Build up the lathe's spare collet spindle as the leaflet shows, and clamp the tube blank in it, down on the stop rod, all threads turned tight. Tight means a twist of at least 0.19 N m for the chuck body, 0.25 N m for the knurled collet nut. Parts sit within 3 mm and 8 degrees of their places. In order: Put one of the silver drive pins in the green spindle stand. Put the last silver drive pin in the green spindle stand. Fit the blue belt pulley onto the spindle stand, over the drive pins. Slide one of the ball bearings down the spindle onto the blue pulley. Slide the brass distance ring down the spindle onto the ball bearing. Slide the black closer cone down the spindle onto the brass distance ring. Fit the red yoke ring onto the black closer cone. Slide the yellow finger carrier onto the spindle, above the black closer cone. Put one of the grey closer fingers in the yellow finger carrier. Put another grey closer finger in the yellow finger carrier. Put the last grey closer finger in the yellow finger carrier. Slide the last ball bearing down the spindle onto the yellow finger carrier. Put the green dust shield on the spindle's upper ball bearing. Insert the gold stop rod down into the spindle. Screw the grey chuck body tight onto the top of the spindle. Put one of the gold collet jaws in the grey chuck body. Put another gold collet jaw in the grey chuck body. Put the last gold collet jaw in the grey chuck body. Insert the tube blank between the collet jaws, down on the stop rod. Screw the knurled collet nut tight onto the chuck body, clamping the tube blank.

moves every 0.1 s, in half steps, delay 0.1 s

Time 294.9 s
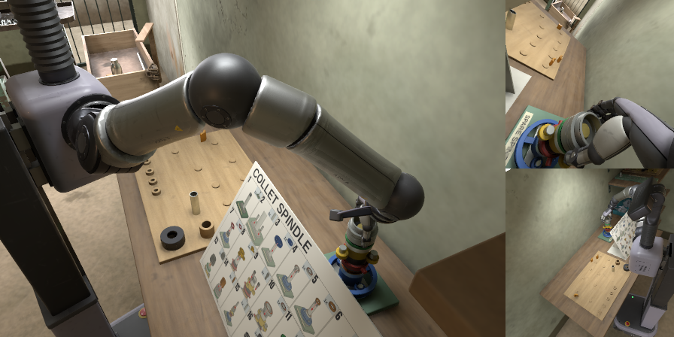C539 R551636371501600500504500600064t512500605i518578606m503578605r490578602e489551351

R496498500498360501500
R496498500499360503500
R496498502501366502500
R496498502502402504500
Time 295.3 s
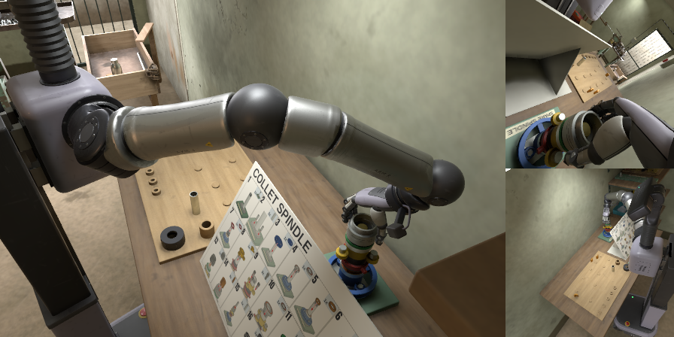C539 R551636370501600500431501573064t512500605i518578606m503578605r490578602e499564358

hold
hold
hold
hold
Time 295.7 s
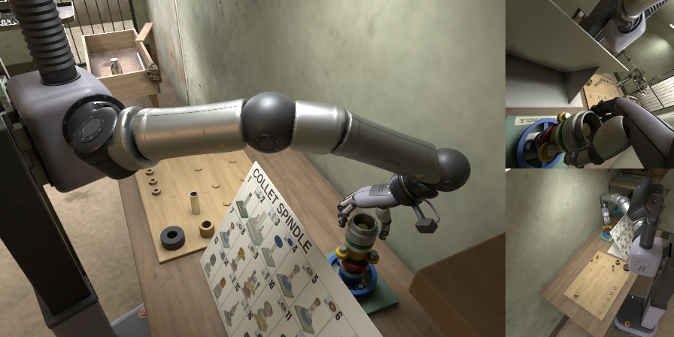C539 R551636370499600501412499547064t512500605i518578606m503578605r490578602e503571365

hold
R498498501499502498500t500505500i500496500m500495500r500495500
R498498501499504498500
R496498502499512498500i500496500m500495500r500495500
R496498502500528500500t500504500i500496500m500495500r500495500
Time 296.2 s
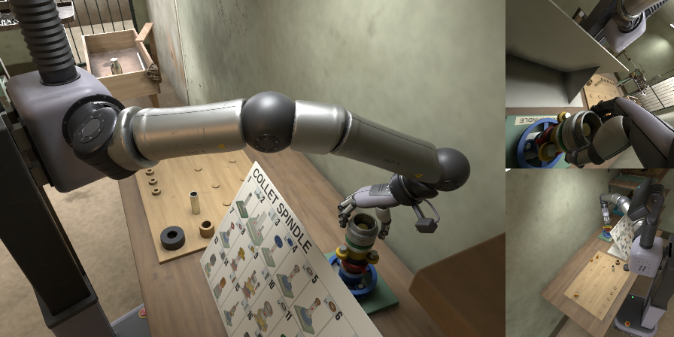C539 R551636370500600500412500547058t512504605i518575606m503574605r490574602e503571365

R498498501500564500500t500504500i500496500m500495500r500495500
R497498499500600500500t500505500i500496500m500495500r500495500e468452442
R496498500502628499500t501500500i499500500m500499500r500496500
R496498500502642499500t502506500i499497500m500499500
